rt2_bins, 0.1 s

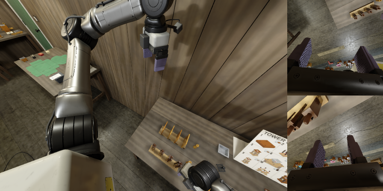R 382 -21 1019, -14 -4 -99, 28 -96 0, 50. L 351 380 1466, 0 0 -100, 0 -100 0, 94. Base. Head 68 50. Camera 188 71 1667, 24 59 -77, 93 -37 0

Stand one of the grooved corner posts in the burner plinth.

0 128 128 128 128 128 128 119 128 128 128 128 128 128 0 129 126 138 128 128
